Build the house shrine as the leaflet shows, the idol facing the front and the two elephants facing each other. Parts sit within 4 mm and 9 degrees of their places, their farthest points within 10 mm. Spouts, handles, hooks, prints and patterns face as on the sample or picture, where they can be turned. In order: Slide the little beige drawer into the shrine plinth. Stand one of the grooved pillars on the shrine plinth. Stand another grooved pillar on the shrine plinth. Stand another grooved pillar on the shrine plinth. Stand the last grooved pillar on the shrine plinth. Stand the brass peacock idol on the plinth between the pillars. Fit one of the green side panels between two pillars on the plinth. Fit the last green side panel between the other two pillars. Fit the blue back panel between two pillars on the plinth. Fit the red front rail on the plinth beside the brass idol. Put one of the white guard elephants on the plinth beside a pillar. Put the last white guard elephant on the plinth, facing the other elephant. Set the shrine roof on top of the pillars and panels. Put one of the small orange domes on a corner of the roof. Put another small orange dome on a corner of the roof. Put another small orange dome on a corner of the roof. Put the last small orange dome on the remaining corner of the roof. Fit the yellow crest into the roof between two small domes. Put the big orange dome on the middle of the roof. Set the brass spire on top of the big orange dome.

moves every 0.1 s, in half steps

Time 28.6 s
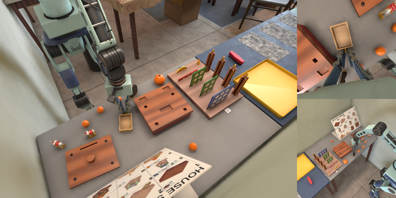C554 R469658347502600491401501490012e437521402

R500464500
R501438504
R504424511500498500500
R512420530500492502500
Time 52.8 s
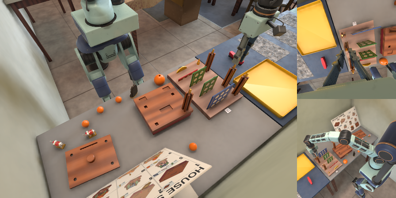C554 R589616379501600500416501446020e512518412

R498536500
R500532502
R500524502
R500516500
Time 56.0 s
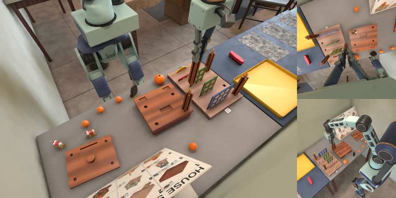C554 R538596360501600500414501449008e477488412

R415518446500502502500
R420520439500504500500
R427524431
R432524426
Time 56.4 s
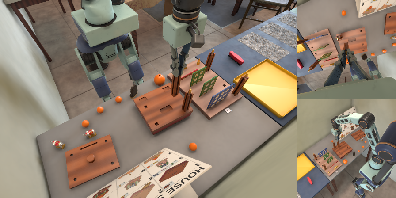C554 R520600347501600500413501451008e472487407

R439526421
R445528419498502502500
R452524426498502500500
R459522439
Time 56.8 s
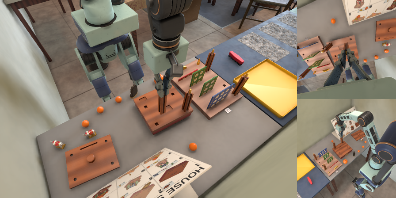C554 R509605332500600500413501452008e470492397

R472524461
R488526480
R498522492
R500516498
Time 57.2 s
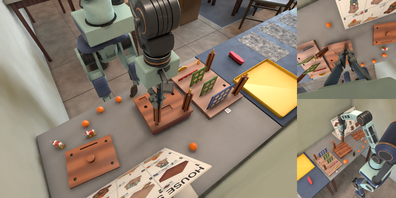C554 R504611325501600500412501452008e470495393

R500508500
hold
hold
R498502502
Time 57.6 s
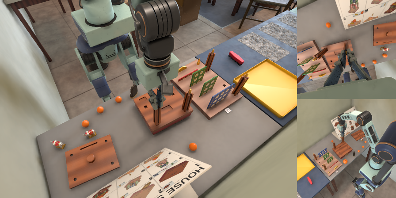C554 R504612325501600500412501452008e471496392

R498508502
R500510500
R500510500
R500510500
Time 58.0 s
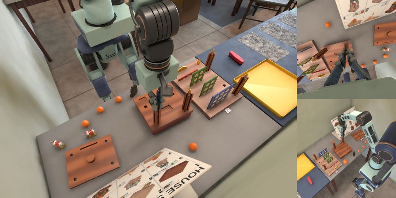C554 R503614325501600500412501452008e471496392

R500512500
R500514500
R500514500
R500514500
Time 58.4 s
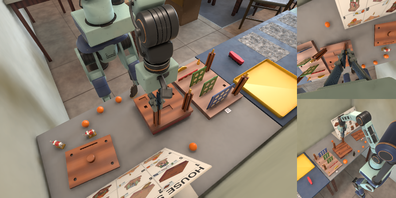C554 R503616325501600500412501452008e471497391

R500516500
R500516500
R500516502
R500500500
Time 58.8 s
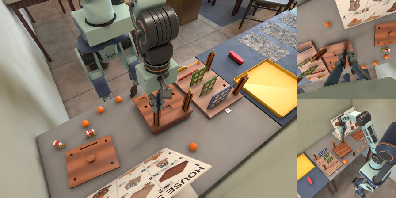C554 R503617325501600499412500452008e472497391

hold
hold
hold
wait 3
R500500500500500500512
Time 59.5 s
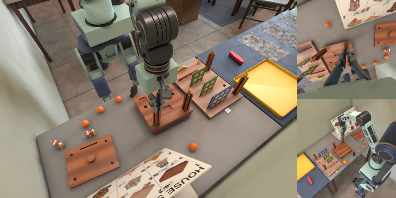C554 R503617325501600500412501452008e471497391

hold
hold
hold
hold
hold
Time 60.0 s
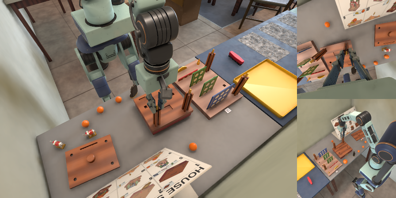C554 R503617325501600500412501452020e471497391

R500484500
R500468500
R500462500
R502468502
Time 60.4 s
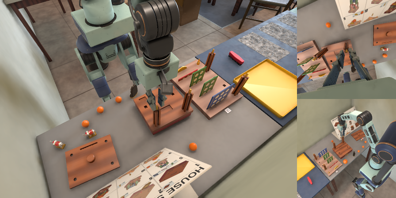C554 R503611325501600499412501452020e470495393

R508470511
R519474523
R536486544
R551500559
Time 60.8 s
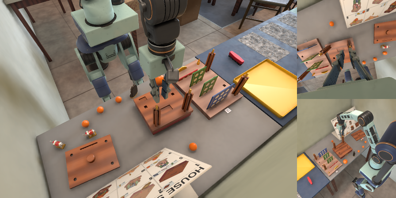C554 R508606330501600499412501452020e470492397

R562504571500498502500
R565506577
R566506580502498500500
R567506580502498500500
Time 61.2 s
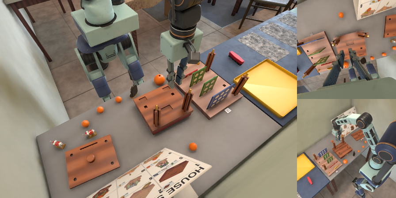C554 R520607344500600500413500451020e475490404

R567506580
R567506580500498500500
R566506580
R565506579500498500500
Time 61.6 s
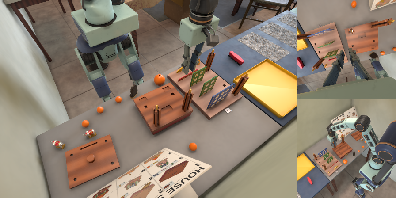C554 R537608363500600500414500450020e480490411

R567508580
R567506580502498500500
R565506579
R565506579500498498500
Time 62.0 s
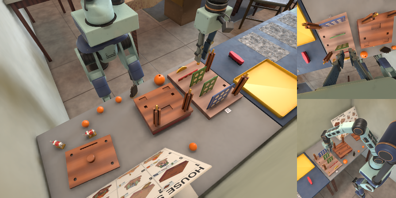C554 R551610380500600500414500449020e487492416

R567506580500496500500
R565506579
R560508573
R554506564500498498500
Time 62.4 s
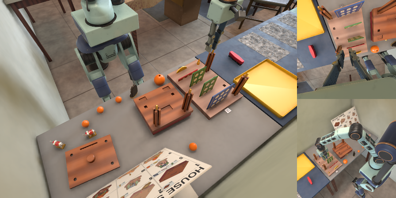C554 R566611397500600500415500447020e495496422

R541508549
R527512533
R514514518
R506514507
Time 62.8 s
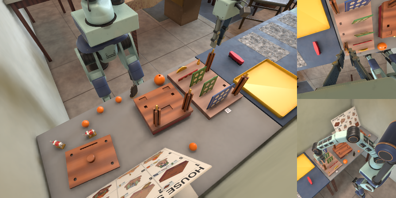C554 R572614405500600500416500446020e499498425

hold
R500504500
hold
hold
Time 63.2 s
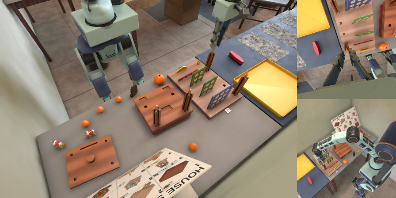C554 R572615405500600500416500446020e500499425

R500514500
R500528500
R500534500
R500532500
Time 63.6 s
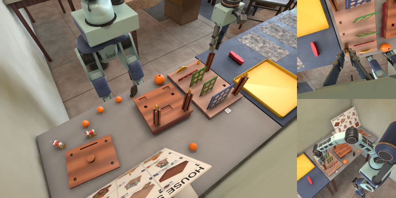C554 R572621405500600500416500446020e502501424

R500524500
R500516500
R500508500
hold
